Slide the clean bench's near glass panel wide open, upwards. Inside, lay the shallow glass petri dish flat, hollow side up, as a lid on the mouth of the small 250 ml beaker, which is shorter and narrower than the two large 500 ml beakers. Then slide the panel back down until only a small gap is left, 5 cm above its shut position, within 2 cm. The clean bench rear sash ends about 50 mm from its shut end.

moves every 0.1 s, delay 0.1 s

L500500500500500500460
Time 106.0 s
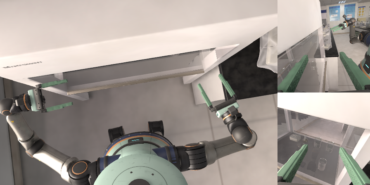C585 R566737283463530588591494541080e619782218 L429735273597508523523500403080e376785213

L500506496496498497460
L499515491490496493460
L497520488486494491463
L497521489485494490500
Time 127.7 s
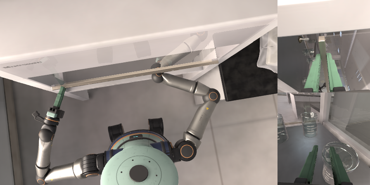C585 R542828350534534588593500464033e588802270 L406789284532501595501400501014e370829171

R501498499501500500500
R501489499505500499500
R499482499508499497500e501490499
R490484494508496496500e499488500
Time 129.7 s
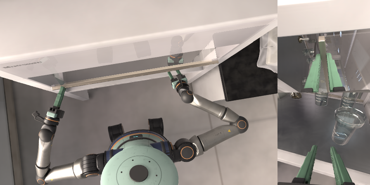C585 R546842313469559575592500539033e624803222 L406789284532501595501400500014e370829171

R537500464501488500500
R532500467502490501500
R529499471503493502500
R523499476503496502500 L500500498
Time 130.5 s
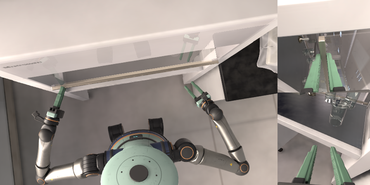C585 R566841291453552571584500555033e622811182 L406789284532501595501400500014e370829171

hold
R501500500 L500512498
L500526498e510517487
L500542498e516524482
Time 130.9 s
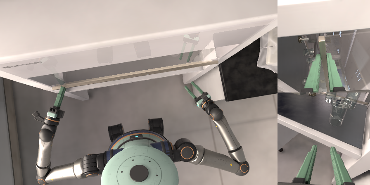C585 R567841291453552571584500555033e622811182 L406792284532500595501400499014e372831170

L500550499e519527481
L500554499499500498500e522526481
L500557499e523525481
L499558499e524525484
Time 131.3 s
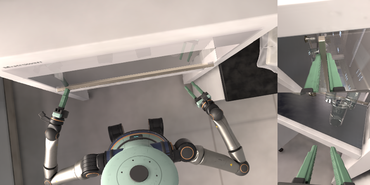C585 R567841291453552571584500555033e622811182 L406812284532499595501400498014e380841162

L499556500e526527488
L499554500e528528491
L499548500e528526495
L499542500e526523497
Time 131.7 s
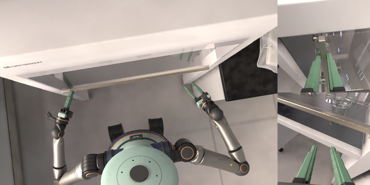C585 R567841291453552571584500555033e622811182 L406832284532499595501400499014e390852159

L499534500e521518498
L499522500e513511499
L499513500e506505499
Le503502499
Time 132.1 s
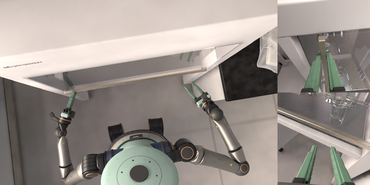C585 R567841291453553571584500555033e622811182 L406840284532499595501400499014e395856159

hold
L499508500499500498534
hold
hold
hold
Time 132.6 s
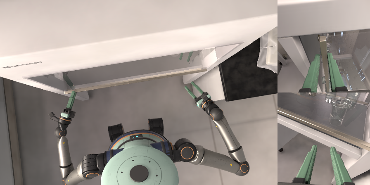C585 R567841291453553571584500555033e622811182 L406841284532500595500400500027e396857159

hold
hold
L500501498
L497501488
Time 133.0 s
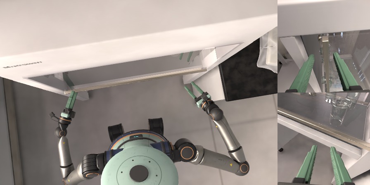C585 R567841291453553571584500555033e622811182 L406841284532500595500400500048e396857158

L494500476
L486500468
L478500464
L473500462
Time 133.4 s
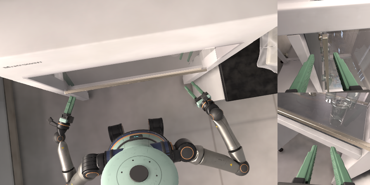C585 R567841291453553571584500555033e622811182 L401842273532500595500400500048e405857149

L472500465
L474501470
L479500477
L487500487
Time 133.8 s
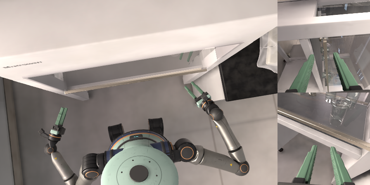C585 R567841291453553571584500555033e622811182 L389842259532500595500400500048e410856144

hold
hold
hold
L500500500
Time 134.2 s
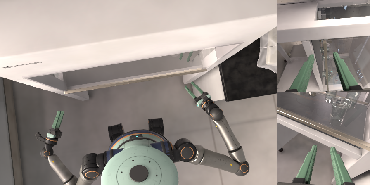C585 R567841291453553571584500555033e622811182 L387842256532500595500400500048e410856144

hold
hold
hold
hold
